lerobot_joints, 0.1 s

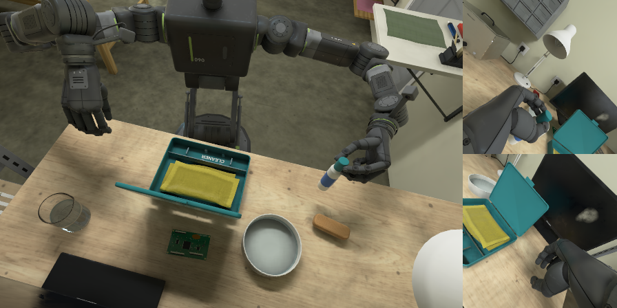R joints 115 58 -69 116 -98 92 -131, 477 -226 162, 4 0 -100, 99 14 4, 25, tips 15 27 124, 21 67 125, 4 66 125, -13 67 122, -27 69 109. L joints 67 82 -47 98 136 -27 38, 567 336 184, 30 -94 -14, -95 -31 0, 16, tips 15 -29 124, 25 -59 126, 7 -61 125, -10 -43 56, -22 -42 51. Torso joints 185. Base. Camera 819 49 636, -50 5 -86, -3 100 8
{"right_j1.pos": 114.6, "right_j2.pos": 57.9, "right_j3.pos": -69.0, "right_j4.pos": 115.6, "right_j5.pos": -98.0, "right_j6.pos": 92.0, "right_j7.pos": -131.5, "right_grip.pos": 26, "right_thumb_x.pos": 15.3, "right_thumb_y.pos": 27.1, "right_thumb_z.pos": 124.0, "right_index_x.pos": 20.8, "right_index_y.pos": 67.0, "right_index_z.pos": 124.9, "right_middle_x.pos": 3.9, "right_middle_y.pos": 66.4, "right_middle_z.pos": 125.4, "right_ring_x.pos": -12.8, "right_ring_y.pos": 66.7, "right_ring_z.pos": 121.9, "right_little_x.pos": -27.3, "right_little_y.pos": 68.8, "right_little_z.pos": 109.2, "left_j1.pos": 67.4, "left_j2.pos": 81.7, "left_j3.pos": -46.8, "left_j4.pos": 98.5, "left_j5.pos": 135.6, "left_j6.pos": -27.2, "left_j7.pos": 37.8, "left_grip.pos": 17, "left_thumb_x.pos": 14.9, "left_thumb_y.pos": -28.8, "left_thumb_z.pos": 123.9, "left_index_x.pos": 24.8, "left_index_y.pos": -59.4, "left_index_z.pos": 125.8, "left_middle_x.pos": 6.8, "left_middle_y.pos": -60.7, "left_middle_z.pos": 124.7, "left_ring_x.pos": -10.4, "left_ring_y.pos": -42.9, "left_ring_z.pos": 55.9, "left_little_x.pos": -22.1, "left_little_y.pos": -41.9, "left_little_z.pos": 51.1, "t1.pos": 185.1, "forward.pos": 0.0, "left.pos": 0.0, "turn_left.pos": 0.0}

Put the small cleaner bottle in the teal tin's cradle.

{"right_j1.pos": 114.6, "right_j2.pos": 57.9, "right_j3.pos": -69.0, "right_j4.pos": 115.6, "right_j5.pos": -98.0, "right_j6.pos": 92.0, "right_j7.pos": -131.5, "right_grip.pos": 27, "right_thumb_x.pos": 15.3, "right_thumb_y.pos": 25.1, "right_thumb_z.pos": 124.5, "right_index_x.pos": 20.8, "right_index_y.pos": 68.4, "right_index_z.pos": 125.3, "right_middle_x.pos": 4.0, "right_middle_y.pos": 68.3, "right_middle_z.pos": 125.4, "right_ring_x.pos": -12.8, "right_ring_y.pos": 68.7, "right_ring_z.pos": 121.9, "right_little_x.pos": -27.3, "right_little_y.pos": 70.8, "right_little_z.pos": 109.2, "left_j1.pos": 68.4, "left_j2.pos": 81.6, "left_j3.pos": -47.4, "left_j4.pos": 98.9, "left_j5.pos": 133.4, "left_j6.pos": -27.7, "left_j7.pos": 39.5, "left_grip.pos": 2, "left_thumb_x.pos": 20.4, "left_thumb_y.pos": -62.7, "left_thumb_z.pos": 108.9, "left_index_x.pos": 20.7, "left_index_y.pos": -41.0, "left_index_z.pos": 118.4, "left_middle_x.pos": 5.3, "left_middle_y.pos": -44.8, "left_middle_z.pos": 116.7, "left_ring_x.pos": -10.3, "left_ring_y.pos": -42.5, "left_ring_z.pos": 55.9, "left_little_x.pos": -21.5, "left_little_y.pos": -41.6, "left_little_z.pos": 51.0, "t1.pos": 185.1, "forward.pos": 0.0, "left.pos": 0.0, "turn_left.pos": 0.0}
